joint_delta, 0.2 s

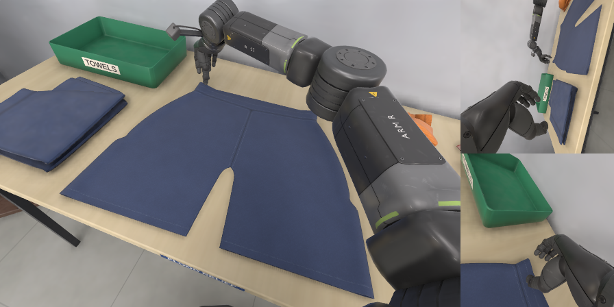R joints 102 27 -92 49 -109 58 -145, 757 -261 56, 0 0 -100, 99 -13 0, 46, tips 15 17 124, 21 77 125, 4 78 125, -12 78 122, -28 80 109. L joints 0 96 17 114 131 -31 -77, 512 312 189, 69 -11 -72, -20 92 -33, 45, tips 15 -17 124, 21 -77 125, 4 -77 125, -12 -78 122, -28 -80 109. Torso joints 174. Base. Head -26 41. Camera 156 -35 449, 55 -33 -77, -43 -90 8

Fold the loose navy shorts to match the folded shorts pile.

R503502500503500503501501t500500500i500500500m500500500r500501500l500501500 L536439469501497494496501t500500500i500500500m500501500l500500500 T498 B500500500
